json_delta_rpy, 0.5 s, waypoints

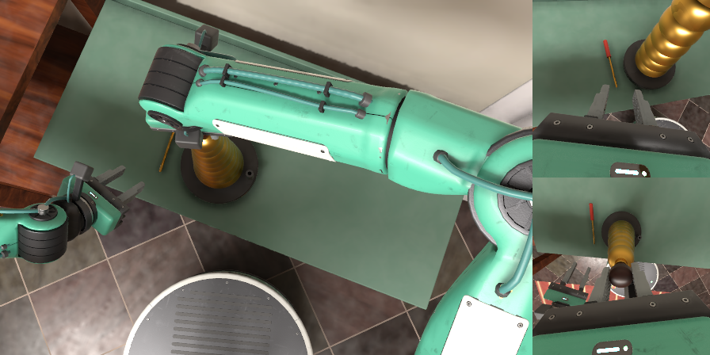R 539 13 341, 0 0 -100, 1 -100 0, 32. L 473 166 156, 54 -35 -77, -56 -83 0, 38. Base. Camera 368 -99 1081, 14 1 -99, 9 -100 1

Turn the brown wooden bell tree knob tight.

{"right": {"position": {"x": 1.7, "y": -0.6, "z": 0.0}, "rotation": {"roll": -0.1, "pitch": 0.3, "yaw": -57.3}, "grip": 0.00}, "left": {"position": {"x": 0.2, "y": -0.5, "z": 0.1}}}
